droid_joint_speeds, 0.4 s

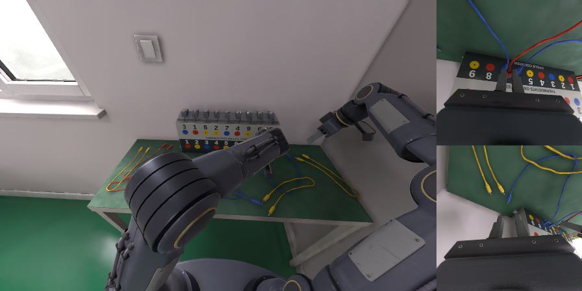R joints 20 22 11 61 -4 80 -54, 554 -356 958, 31 28 -91, -66 76 1, 26. L joints -69 46 -31 79 -31 54 70, 514 -100 898, 62 13 -77, -20 98 1, 10. Torso joints 313. Base. Camera 56 4 1335, 75 5 -66, 6 -100 0

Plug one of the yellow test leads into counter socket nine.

[0.45, 0.26, 0.09, 0.12, 0.32, -0.22, -0.87, 0.77, 0.27, 0.16, 0.26, -0.35, 0.15, 0.00, -0.47, 1.00, 0.000, 0.000, 0.000, 0.000]
